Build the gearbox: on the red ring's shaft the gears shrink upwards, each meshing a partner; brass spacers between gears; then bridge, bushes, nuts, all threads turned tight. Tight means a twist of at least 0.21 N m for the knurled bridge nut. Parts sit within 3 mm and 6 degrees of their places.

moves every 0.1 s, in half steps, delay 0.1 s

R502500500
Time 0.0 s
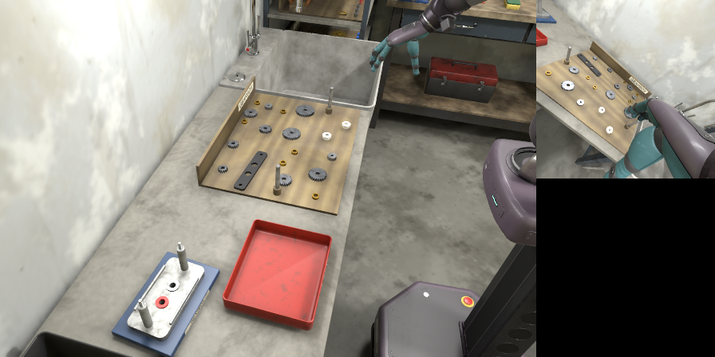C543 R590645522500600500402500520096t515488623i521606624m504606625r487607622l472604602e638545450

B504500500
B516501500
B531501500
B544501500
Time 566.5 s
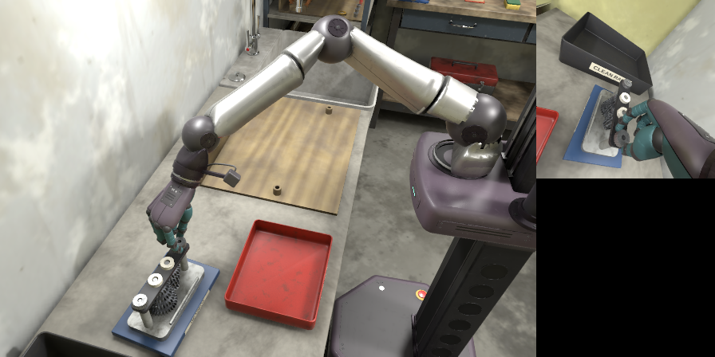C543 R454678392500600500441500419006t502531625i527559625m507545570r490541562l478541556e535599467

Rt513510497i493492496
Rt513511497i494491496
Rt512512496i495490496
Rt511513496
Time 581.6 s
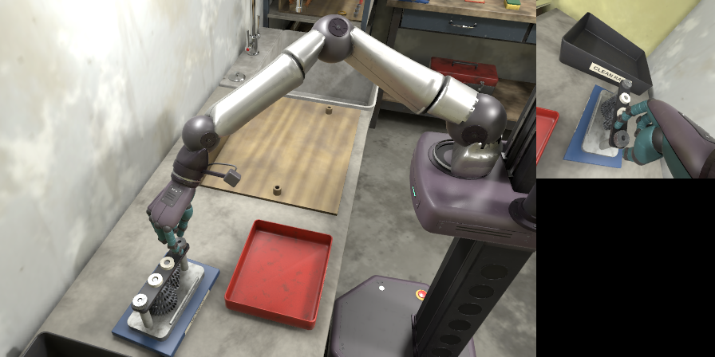C543 R454678392500600500441500419006t498531624i531559625m506545568r490542560l479541555e535599467

Rt512508500i494491498m500500501
Rt511507499i494492497
Rt511507499m500500501
Rt512508498i494492496
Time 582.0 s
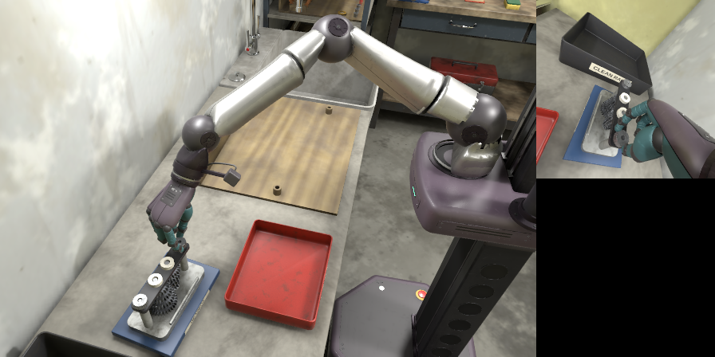C543 R454678392500600500441500419005t502531625i528558625m506545569r490542561l478541555e535599467

Rt512508498i493492496
Rt513509497i493491496l501500501
Rt513511497i494490496
Rt512512496i495489496r500500501
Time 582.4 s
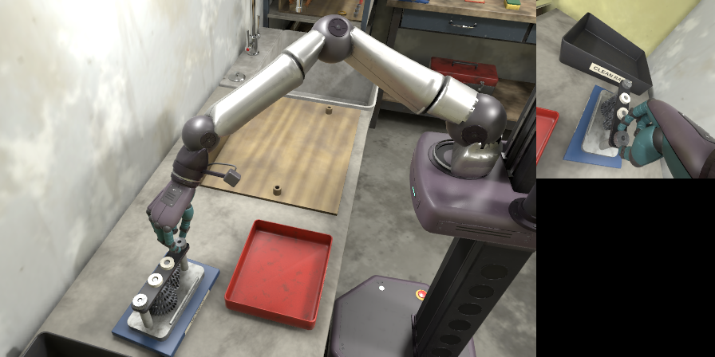C543 R454678392500600500441500419011t508527624i522562626m506545569r490542561l479540556e535599467

Rt510513496i496488496
Rt504500500i496501500
Rt502497500i498503500
Rt501495500i499504500
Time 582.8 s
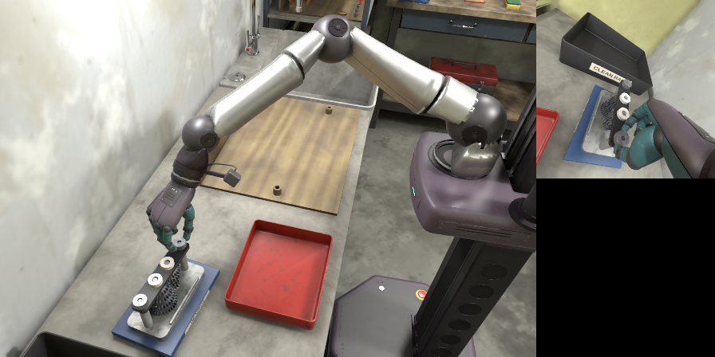C543 R454678392500600500441500419015t516525624i515565626m506545569r490542562l479540556e535599467

Rt498496499i502503499
Rt491499500i508501500
Rt485504500i514496500
Rt484508500i515493500
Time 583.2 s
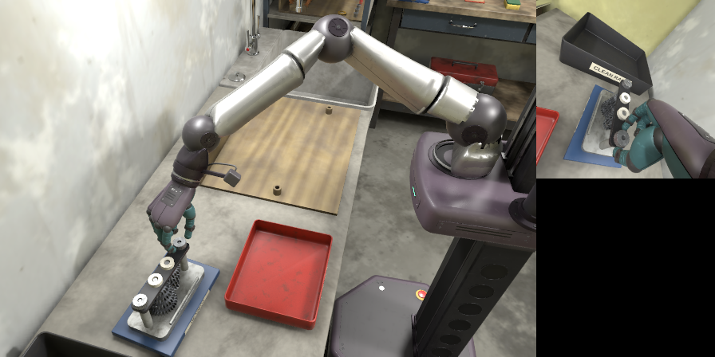C543 R454678392500600500441500419020t511522624i521568625m506545569r490542562l479540556e535599467

Rt491509500i509492500
Rt500510500i500491499
Rt508512499i494488497
Rt510512498i493488496
